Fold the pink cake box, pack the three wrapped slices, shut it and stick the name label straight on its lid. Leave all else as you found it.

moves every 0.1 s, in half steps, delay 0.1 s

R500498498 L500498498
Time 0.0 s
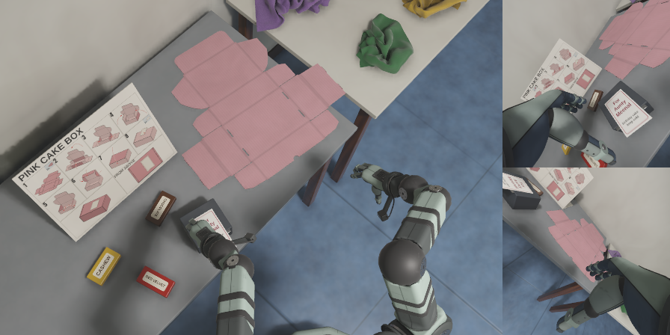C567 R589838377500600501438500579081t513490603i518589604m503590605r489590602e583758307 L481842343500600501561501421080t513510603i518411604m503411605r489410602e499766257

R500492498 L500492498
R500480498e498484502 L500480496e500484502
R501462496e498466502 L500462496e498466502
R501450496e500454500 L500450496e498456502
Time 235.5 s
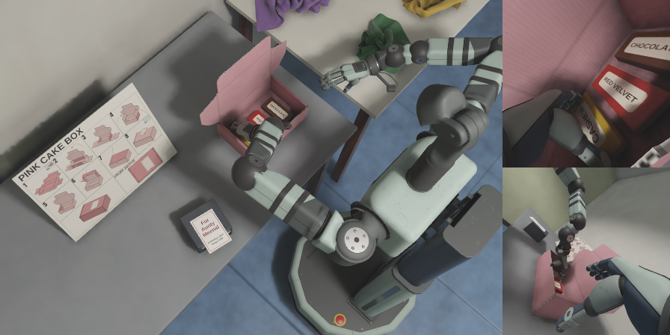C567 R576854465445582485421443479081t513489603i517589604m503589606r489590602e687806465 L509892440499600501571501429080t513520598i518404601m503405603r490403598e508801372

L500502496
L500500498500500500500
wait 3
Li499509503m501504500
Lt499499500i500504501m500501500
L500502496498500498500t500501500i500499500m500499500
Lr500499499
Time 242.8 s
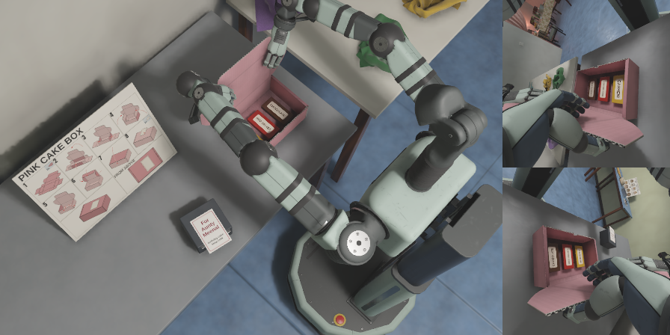C567 R529844489481596519477515404058t512504605i518574606m503575605r490575602e600786460 L485844444481596519404485478059t512497605i518425605m503425605r490424602e514787375

hold
hold
hold
R509500491498516502500 L509502493504482498500
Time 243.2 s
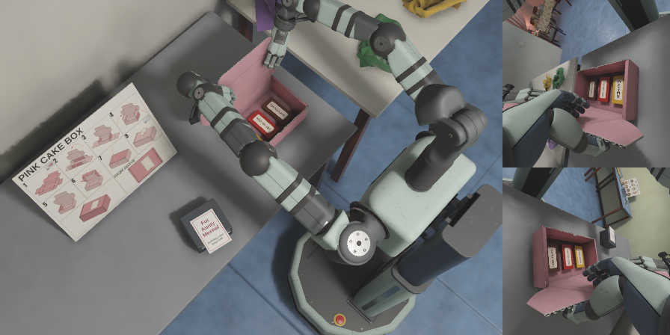C567 R529844488481596519477515404058t512504605i518574606m503575605r490575602e600786460 L485844444481596519404485478059t512497605i518425605m503425605r490424602e514787374

R512500482495532507500 L515502488507468493500
R513498478493538509500 L520498483509462493500
R509498479493538509500 L519498488507460493500e469494449
R506498481493540509500t502502500 L517500494507460491500t502499500r499501501
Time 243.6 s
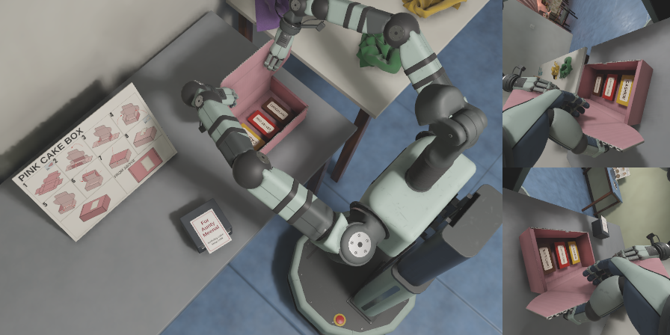C567 R531844485481596520454509412059t510502604i518574606m503575605r491576602e610778463 L488844442480596519412491453060t510497604i518425605m503425605r491424602e509781363

R502500482493540507500t503502500r499499500 L518500500507462491500t504499500
R497498478493538509500t503506501i500498500m500498500r498495500e536498516 L522500501509462493500t505498500r498501501
R495500476493536509500t503510501i500495500m500497500r498495500 L523500503509462493500t505498501
R493500477495532509500t503509501i500496500 L523500505507466493500t505497501r497499500
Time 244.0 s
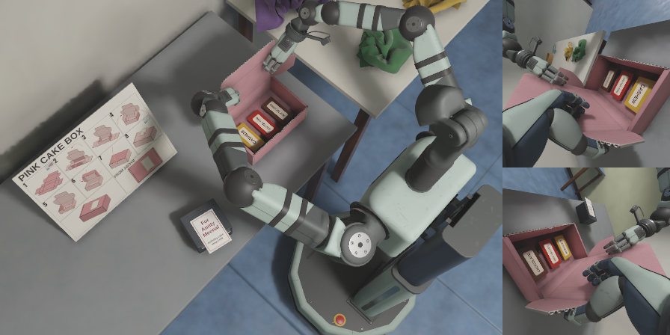C567 R531844481481596519431501427056t510504604i518572606m504573605r491571602e619776466 L492845442481596519428499431060t511498604i518425605m503425605r491427603e504782353

R491502477495528507500t503505500i500499500m500499500 L523502509505472495500t505497501r497498500
R487502477495522505500t503501500i500502500m500501500 L524502513505478495500r496497499
R485500478497516504500t503499500i500503500 L524500515505484495500r497495499
R483500476t503500500 L522500515
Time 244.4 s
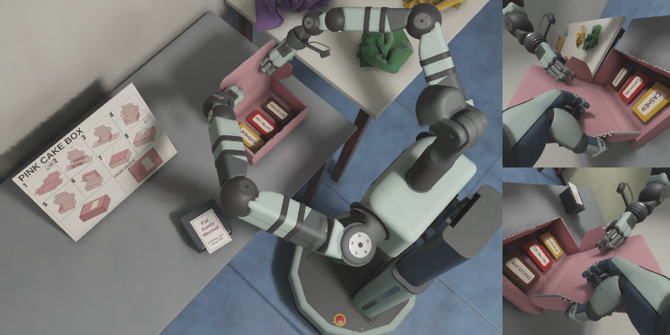C567 R528844477481596519420496440055t510504604i518572606m504573605r490569602e621775467 L496845445481596519440504420060t513498604i518425605m503425605r489427602e502783350

R483500478t503500500i500502500m500501500 L522500515t503496500r498495500
R485500480500498500500 L520500518500502502500r498495500
R486500484500496498500m500501500r500506500 L518500516498504502500r499496500
R491500489i500501500m500501500
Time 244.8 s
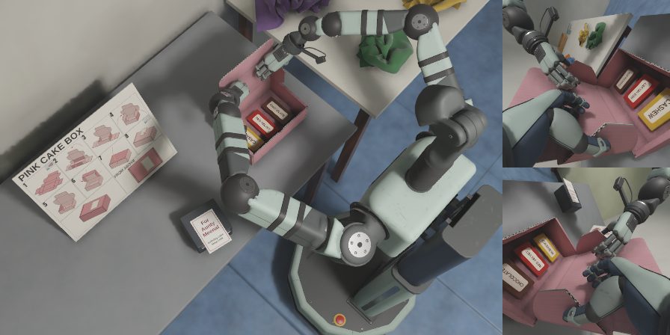C567 R525844474481596520420496440060t511501604i518574606m504574605r489571602e618775466 L499845448481596519440504420060t514498604i518425605m503425605r488423602e503783353

R497500492t503505501 L506500503r500498500
Lt501495501
Rt502506501 Lr501499500
R503498496t501503501m500498500r500498500 L505498495t500496501i500498500m500499500r501498500
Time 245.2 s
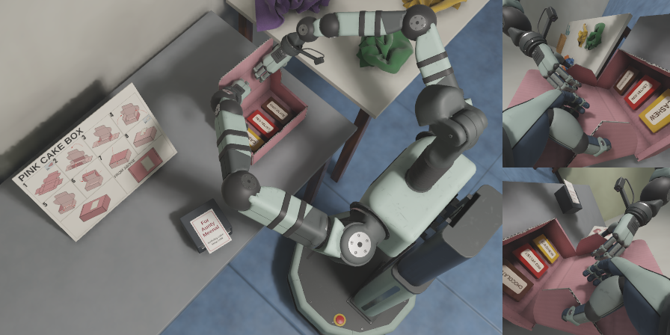C567 R524844473481596519420497440061t513501604i518574606m503574605r489575602e618775465 L500845448481596519440504420060t514497605i518425605m503425605r488422602e504783354

R522500481t500501500i500496500m500495500r500495500 L517500478t500501501i500495500m500495500r501495500
R542500466i500493500m500491500r500491500 L531500456t499505500i500492500m500492500r501493500
R556498461500498500500t500499500i500490500m500489500r500489500 L539496443502500498500t500510499i500492500m500489500r500492500
R560502462498498500500i500489500m500489500r500489500e548496512 L539490441503498496500t500513497i500491499m500489500r500491499
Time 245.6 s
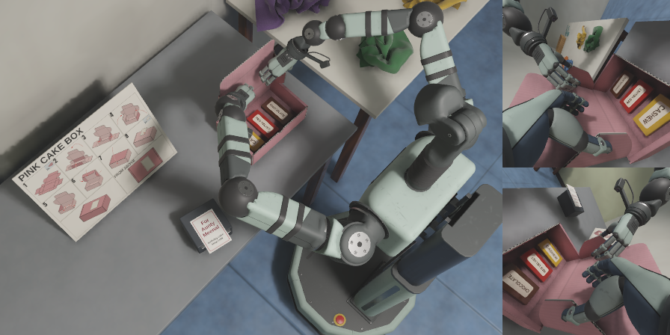C567 R531845468481596519421496439054t512500604i518568606m504566605r489567602e625772466 L505845441481596520440504420073t513503605i518417605m503417605r489415602e502781346

R556520477488496498500i500493500m500495500r500495500 L537480445510488487500t500516494i500489496m500488497r500490497e479516432
R550538496477494495500i500495500m500496500r500495500 L534468451517478476500t499514494i500488494m500489495r500489495
R548556512469490494500t500504500i500498499m500499499 L532456454526468463500t500511494i500488493m500489494r500489494
R547564518465490494500t501515500i500493498m500496499 L533444458531462456500t500510494i500488492m500489493r500489493
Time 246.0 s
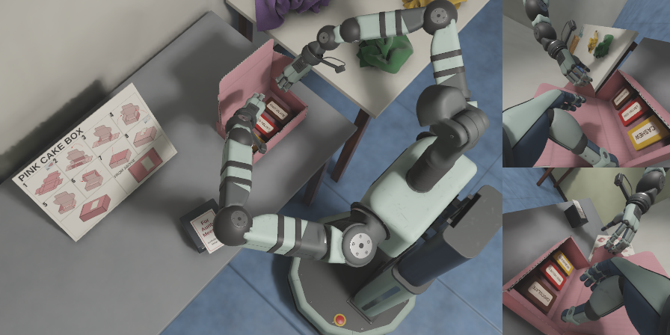C567 R542852466484599505423490437047t512500605i518560606m504560605r489560602e632778471 L513838431493595530454524414080t513519599i518406602m503404601r489403598e498786328

R536568514471492496500t500502500i500498500m500499500 L533442472533462458500t499510492i500487491m500489492r500490493
R525570509480494499500t500502500 L528446495534464464500t499510491i500488490m500490492r501492494
R511570505488496501500t500501500 L516458530529468476500i500491492m500492494r500493494
R502570504492498503500t500507500 L504468566527472487500r500495496
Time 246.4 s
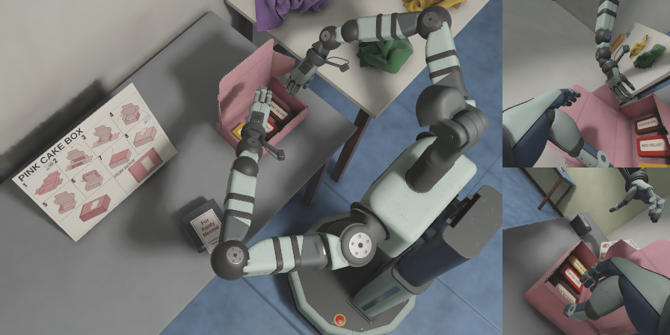C567 R548867468486598488426481435040t513506605i518558605m504558605r489559602e632790475 L518827431505585552487552416080t512531590i518392592m503391592r490392590e498792316

R498568502497500504500t500510500 L498476593523476493500
R500568502497502504500 L491478602522476497500
R500568500497502504500t500507500 L483484593518482500500
R500564500497500504500t500505499i500498499m500499499 L475494576512488500500e503516572
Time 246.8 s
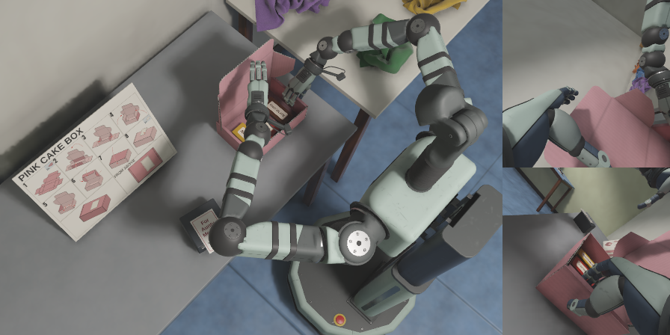C567 R547882469483597485426477436030t513515605i518558605m504559605r489559602e628800476 L515822451498576565502565424080t513531589i518390590m503389591r489389588e497792333

R500540498t501516497i500492498m500496499 L465504559506494501500e503520554
Rt500503500i500501500m500501500 L462510547
Rm500501501 L471520528502500500500
Ri500505501 L485528512
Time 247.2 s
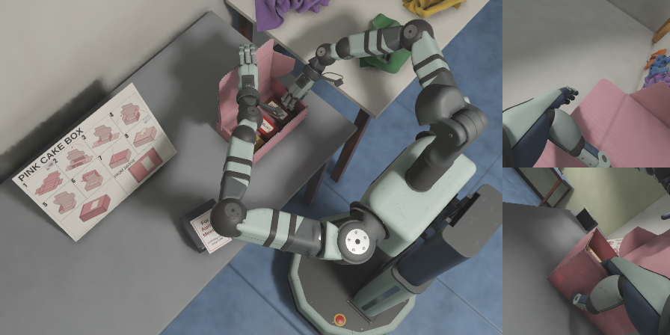C567 R547887469482597484427476436022t513523604i518557605m504558605r489559602e627804477 L508825462497574567504567426080t512531589i518390590m503389591r489389588e497795342

L496520502
hold
hold
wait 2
L500498500
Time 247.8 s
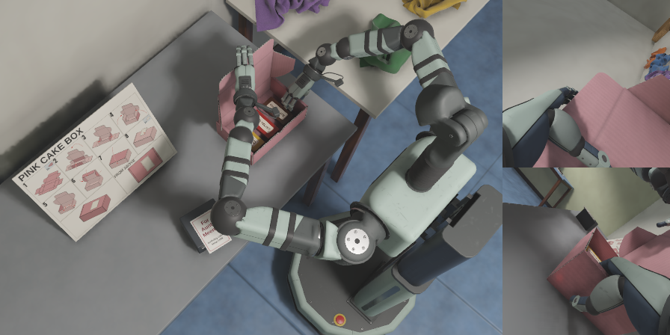C567 R547887469482597484427476436026t513520605i518559605m504558605r489559602e627804477 L507827462497574567504567426080t512531589i518390590m503389591r489389588e497796342

R500498500
hold
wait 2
Rt500505500i500497500m500496500r500496500
Rt500507500i500495500m500495500r500495500
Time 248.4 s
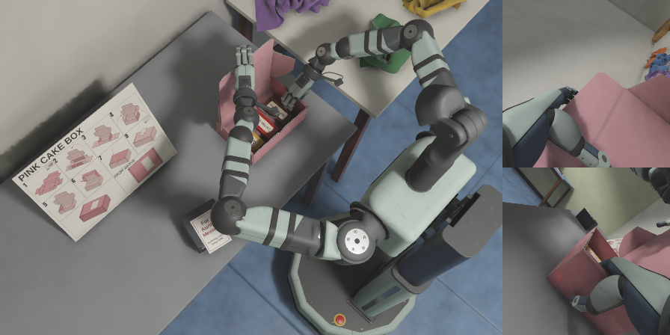C567 R547887469482597484427476436025t513520605i518559605m504558605r489559602e627804476 L507827463497574567504567426080t512531589i518390590m503389591r489389588e497796343

Rm500494500r500495500
Rt500506500i500495500m500494500r500495500
Rt500501500i500495500m500494500r500495500
R500498498i500495500m500494500r500495500
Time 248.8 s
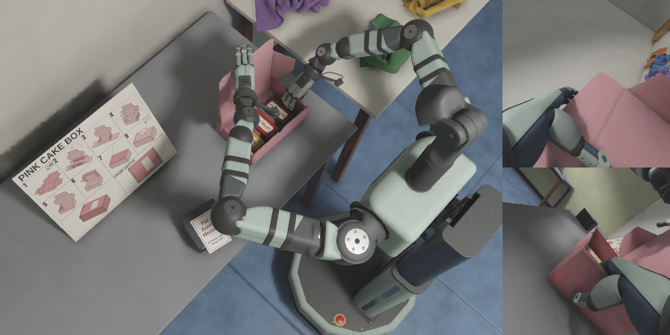C567 R547887469482597484427476436013t513526605i518553605m504551606r489553602e627804477 L507827463497574567504567426080t512531589i518390590m503389591r489389588e497796343

Ri500495500m500494500r500495500
R500500498i500495500m500494500r500495500
R502504498i500495500m500499499r500494500
R502510500i500494500r500500499
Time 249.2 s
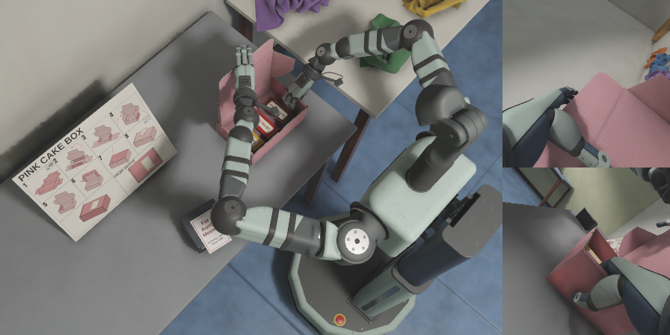C567 R547887469482597484427476436009t513525605i518547606m503546606r489547603e627804476 L507827463497574567504567426080t512531589i518390590m503389591r489389588e497796343

R502514500t500508498i500497499m500497498r500498499
R502512500t502518494i499492496m500493498r501496498
R502510498t503527489i499487493m500490497r501496499
R504512500t503530487i499485491m501491496r501496498
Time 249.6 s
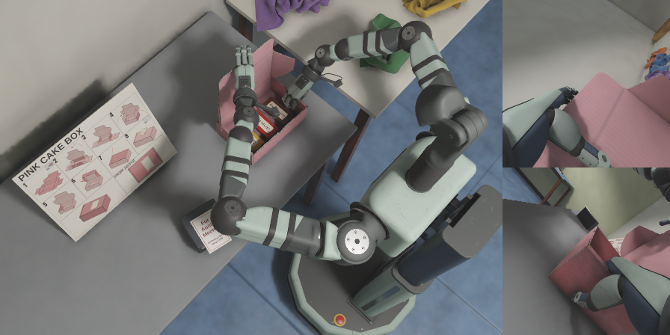C567 R547889469482597484427476436005t513527605i517544606m503545605r489546602e626806476 L507827462497574567504567426080t512531589i518390590m503389591r489389588e497796343

R502514498t503528487i499487492m501491495r501495498
R502516498t503527488m501490495
R502516498r500495498
R502518498
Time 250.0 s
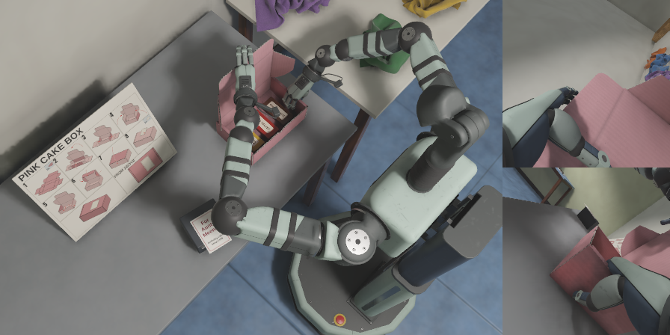C567 R547889469481597485427476436004t513529604i518545604m503545606r490547602e626806476 L507827462497574567504567426080t512531589i518390590m503389591r489389588e497796343

hold
R502518498
hold
hold
R502520498
hold
R502518498
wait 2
L511514489500502500500
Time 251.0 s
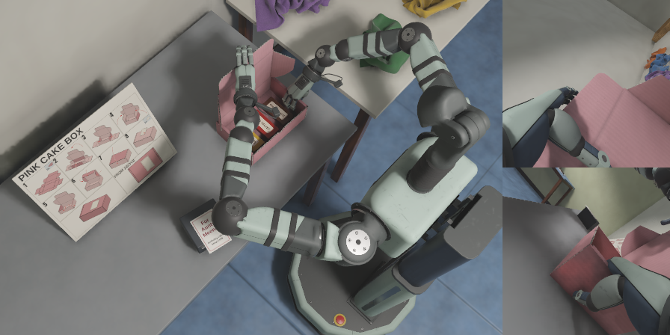C567 R547890469481597485427476436004t513529604i518545604m503545606r489547602e626806476 L507827462497574567504567426080t512531589i518390590m503389591r489389588e497797343

L523526475
L532524464500502500500
L537518461
L539520459504502501500i500503502
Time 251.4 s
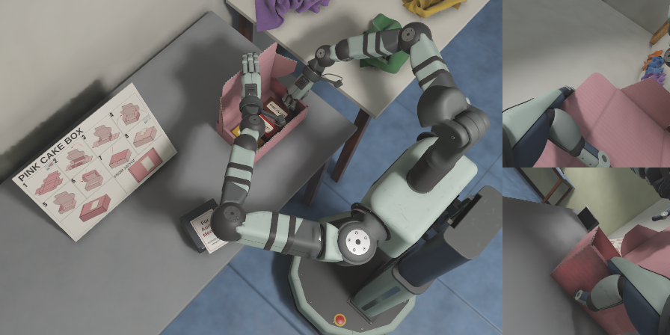C567 R547889469481597485427476436004t513529604i518545604m503545606r489547602e626806476 L514831456497574568503568426080t512531589i518387587m503389591r489389588e496798338

L541524461510502501500i500505504e493536473
L544530462516500500500
L546536462520500499500i500506505
L542542466522500499500
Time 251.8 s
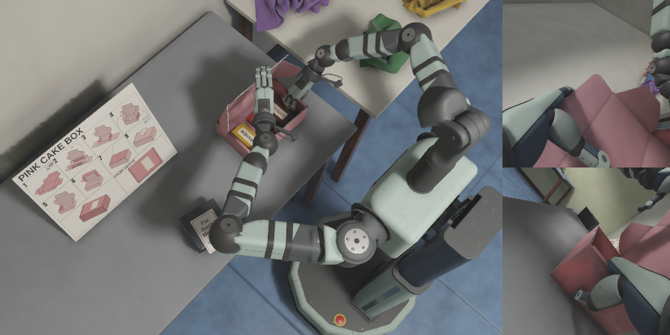C567 R547890469482597485427476436004t513529604i518545604m503545606r489547602e626807476 L523835448497565576503576435080t512531589i517387587m503389591r489389588e495807333

L539548471522502501500i501506505
L531552478524502501500i501507505
L526556483524500501500
L515558490i502505504
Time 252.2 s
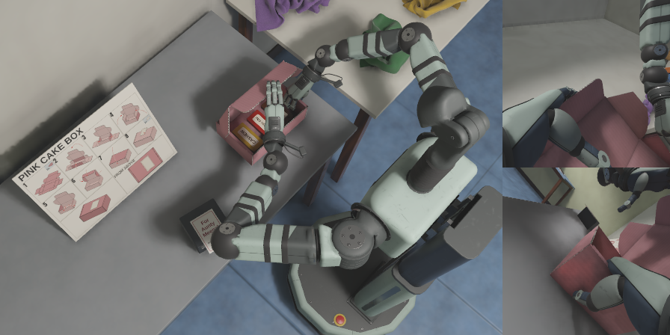C567 R547890469482597485427476436004t513529604i518545604m503545606r489547602e626807476 L529845444497552585503585448080t512531589i517390590m503389591r489389588e496823335

L507562495506500501500
L499560504
L492560513i502505503m500501500
L481554523
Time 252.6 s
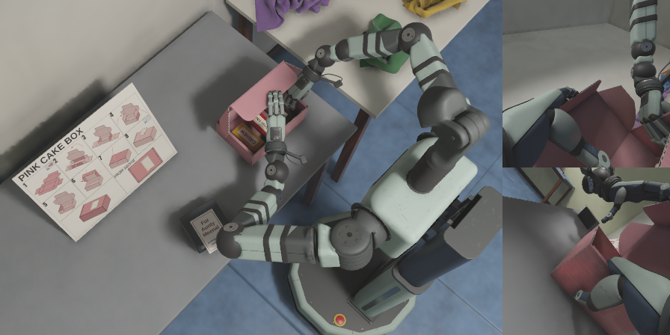C567 R547890469482597485427476436004t513529604i518545604m503545606r489547602e625807476 L529856444497549587502587451080t512531589i518391591m503388590r490388587e499831338

L475548527m500502501e510520515
L473540530i500501500r500503502e510518515
R502520498 L477534527i499497498m500503502r500505504
L484524518i499496497
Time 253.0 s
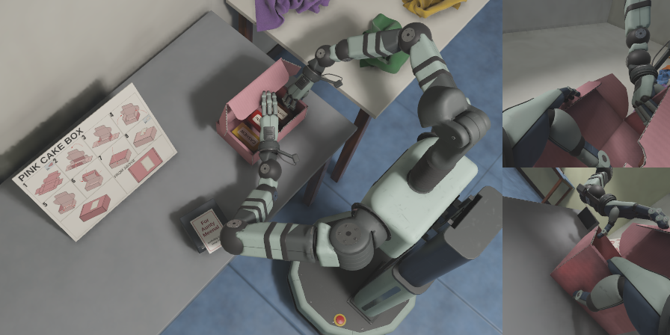C567 R547890469482597485427476436003t513529604i518545604m503545606r489547602e625807476 L524864450497549587502587451080t512531589i519394592m503388590r490385584e501835341

Lr499507505
Li499498499r499507505
hold
Lm500499500r499507505
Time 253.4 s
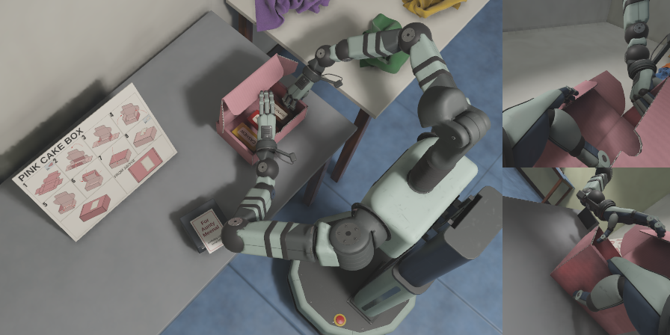C567 R547890469481597485427476436003t513529604i518545604m503545606r489547602e625807476 L523864451497549587502587451080t512531589i518390590m503390591r490388586e501835342

Rt503523490i499488495m501491496r501496499 L500502500t500499501i500501501m500500501r499506504
R502518498t501510497i500495498m501496498r500498499 L509484491t500496505i500505504m500504504r499506505
Rt500499500i500501500m501500500r500501500 L519462477t500492507i500508506m500508506r499508507
R502516498m500501500 L521438475t500490508i500510508m500511508r500510508
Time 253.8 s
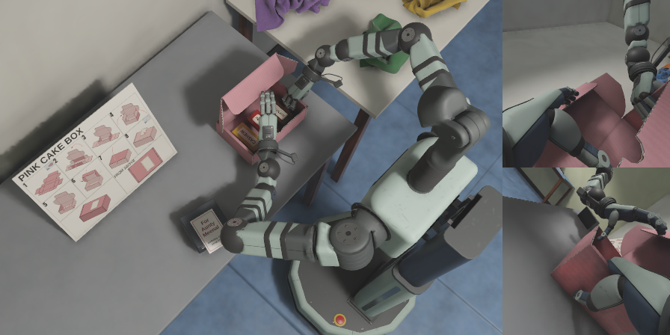C567 R547890469482597485427476436005t513528604i518546605m503546606r489548602e625807476 L526861448497549587502587451080t512528593i518394593m503393595r490392590e500833340

R502512498r500501500 L516422482t500491507i500511508m500511508r500512509
R504508498t500500499i500501500m499501500r500501500 L505414495t500493504i500512507m500512507r500500499
R504502498t500499500i500503500m500502500r500503500 L493412505i500512506m500512505e486448486
R502496498t500495500i500507500m500507499r500505499 L465434478489500493500t500495502i500511505m500512503e483434446
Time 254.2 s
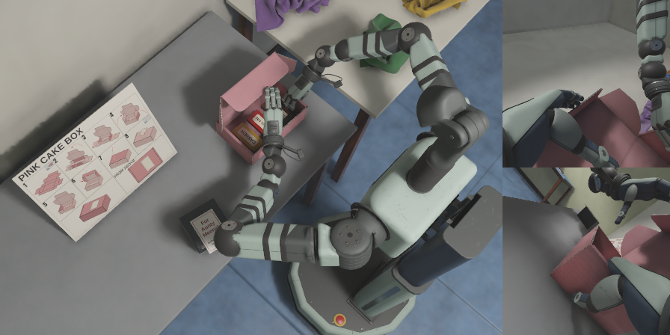C567 R547890469482597484427476436009t513526604i518547605m502548606r489549602e626806476 L527844447497550587502587450080t513519599i517408602m504407603r490397594e496823336

R502488498t500491500i500511500m501511499r500511500 L436464438476500485500t500494503i500510503m500512502e487428395
R501480496t500489500i500512500m501511499r501509500 L416480410469500480500t500493504i500509502m500509501
R501472494t500489500i500513501m501513500r501510500 L413484402467500478500t500493503i500507500m500501500r500499500
R502470498t500489501i500512501m500512500r501510500 L416486406467500478500t500492503i500505500
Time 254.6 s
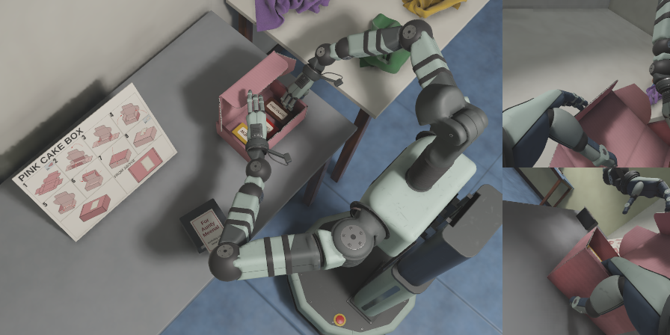C567 R547886469482597484427476436032t512516604i518560605m503560605r490560602e627804476 L512838430504565576513575435080t512512603i517419605m504417605r490394592e497808311

R502468500t500491500i500510500m500511500r500511500 L416488410467500478500t500491502i500505500
R502460500t500495500 L415488414467500478500t500491501i500504500m500499500
R504444501500502500500 L417490420469500478500t500493500
R517436510494514499500 L424500455478504470500
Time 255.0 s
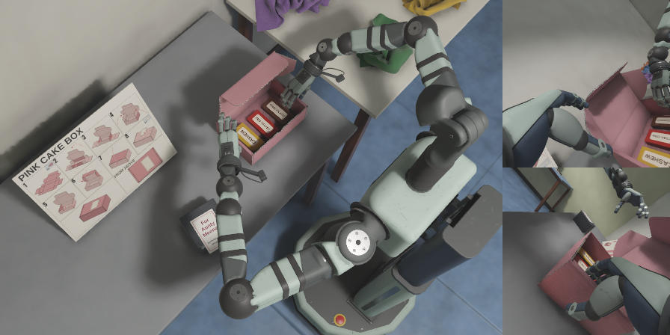C567 R547877469482597484426476437050t512508604i518570605m503570605r490570602e629798476 L494836411516578560524556420069t512501605i517424605m504414605r490393592e504804294

R537436524484532498500 L432512501490508465500t500496499
R555440539475548497500 L439526540499510460500t500498500i500502500m500502500r500501500e467504577
R565442548471556496500 L443530562507508457500t500487501i500508501m500506501r500502501
R569442550469560494500t500501500 L444534569508508455500t500498500i501500500m500503500r500503502
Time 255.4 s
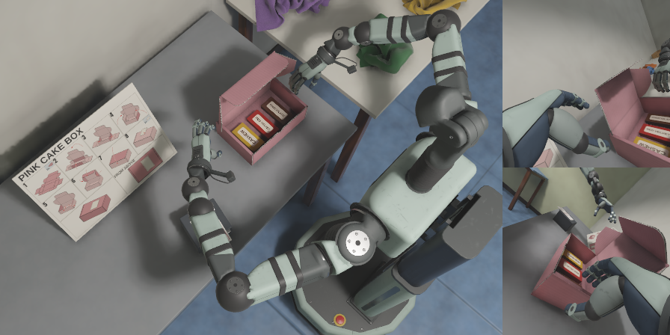C567 R557864476478594476410471467050t512507604i518570605m503571605r490571602e648794477 L481840416542571557533546418062t513496605i517427605m504416605r490394592e499805305

R564442544469558494500 L446532569511510456500i500498500m500505500r500506504
R539452541470548500500 L449532563511508458500m500505500r500508506
R509466541468534504500 L454530554509506463500m500505500r500510507
R483474544467524510500 L461524545506504469500r500514507
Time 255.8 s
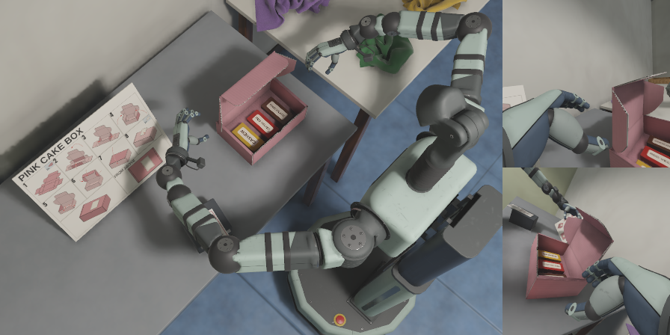C567 R565854486468588463405469507050t512508604i518570605m503571605r490571602e663795475 L471846429565550557541541418059t513496604i517425605m504422605r490402598e495816329

R460480549462518517500 L477516525504502483500t500501500m500503500r500521504
R446482553458514521500
R440484554455514524500 Lr500512500
R438482552455514524500
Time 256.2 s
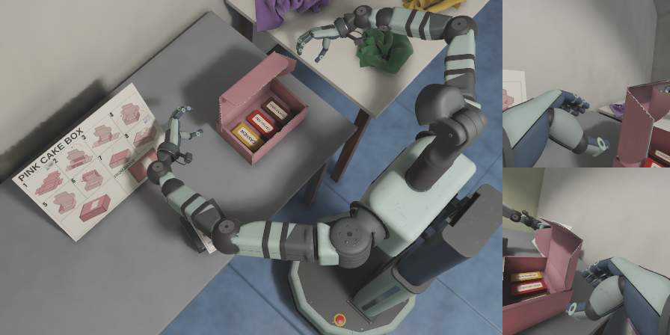C567 R553850496453568444412462528050t512508604i518570605m503571605r490571602e653804478 L468848433569544557543539419059t513497604i517425605m504425605r490423602e496822337

R438484552455514524500
R445488545460512521500
R471494524477508513500
R493496507
